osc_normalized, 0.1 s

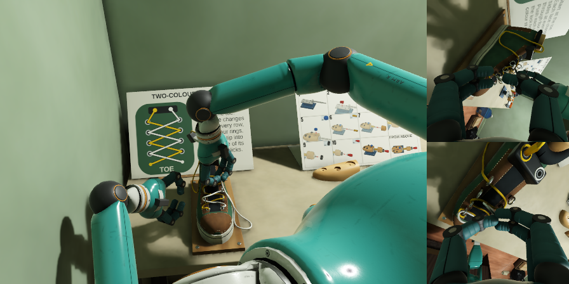R 550 -53 129, 13 -23 -96, 30 -92 26, 0, tips 0 -8 130, 12 4 131, -12 2 131. L 546 62 118, 37 -78 -50, 27 -43 86, 13, tips 0 16 130, 12 -15 131, -12 -14 131. Base. Camera -125 320 613, 79 -42 -44, -49 -87 -5

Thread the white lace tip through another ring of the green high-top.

[0.007, -0.002, -0.010, 0.000, 0.000, 0.000, 1.00, 0.000, 0.000, 0.000, 0.000, 0.000, 0.000, 0.000, 0.000, 0.000, 0.000, 0.000, 0.000, 0.000, 0.000, 0.000, 0.79, 0.000, 0.000, 0.000, 0.000, 0.000, 0.000, 0.000, 0.000, 0.000, 0.000, 0.000, 0.000]
